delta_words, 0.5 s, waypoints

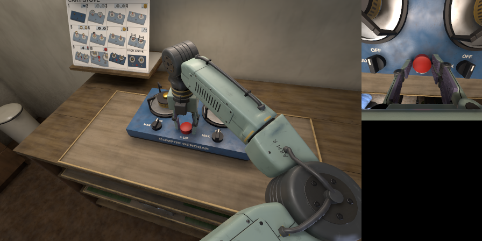R -17 456 387, 0 100 0, 97 0 -22, 47. Base. Camera 554, -6 74 67, 100 8 0

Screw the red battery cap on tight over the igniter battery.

R cw 17 close 18 B500500500
